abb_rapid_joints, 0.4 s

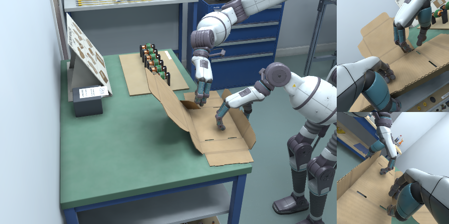R joints 60 40 -64 100 73 -45 -35, 676 -23 933, 26 13 -96, 20 96 19, 26, tips 21 35 153, 33 81 155, 9 82 154. L joints 19 22 -23 122 6 -80 28, 591 131 898, 11 0 -99, -99 7 -11, 61, tips 22 -18 153, 34 -99 154, 9 -99 154. Torso joints 553. Base. Camera 1107 1102 1656, -22 -81 -55, -96 26 0
T_ROB_R: MoveAbsJ [59.5,40.2,-63.5,100.0,73.3,-44.8,-35.1], vmax, fine, tool0;
T_ROB_R: g_MoveTo 25.6;
T_ROB_R: Set_thumb [21.5,35.3,152.9];
T_ROB_R: Set_index [33.4,80.9,154.8];
T_ROB_R: Set_middle [9.0,81.7,154.3];
T_ROB_L: MoveAbsJ [18.9,22.4,-23.2,121.6,5.8,-79.9,27.6], vmax, fine, tool0;
T_ROB_L: g_MoveTo 60.6;
T_ROB_L: Set_thumb [21.6,-18.0,153.2];
T_ROB_L: Set_index [33.6,-99.4,154.5];
T_ROB_L: Set_middle [9.0,-98.6,154.2];
Set_torso [553.0];
Set_base [0.0,0.0,0.0];

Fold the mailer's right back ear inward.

T_ROB_R: MoveAbsJ [55.1,46.6,-58.5,102.6,77.4,-42.6,-22.4], vmax, fine, tool0;
T_ROB_R: g_MoveTo 31.9;
T_ROB_R: Set_thumb [21.4,31.9,152.9];
T_ROB_R: Set_index [33.5,84.5,154.8];
T_ROB_R: Set_middle [9.0,84.4,154.3];
T_ROB_L: MoveAbsJ [19.3,22.3,-23.1,120.2,6.9,-80.5,27.4], vmax, fine, tool0;
T_ROB_L: g_MoveTo 65.0;
T_ROB_L: Set_thumb [21.8,-18.0,153.2];
T_ROB_L: Set_index [33.6,-99.5,154.5];
T_ROB_L: Set_middle [9.2,-106.5,157.3];
Set_torso [552.0];
Set_base [0.0,0.1,0.0];
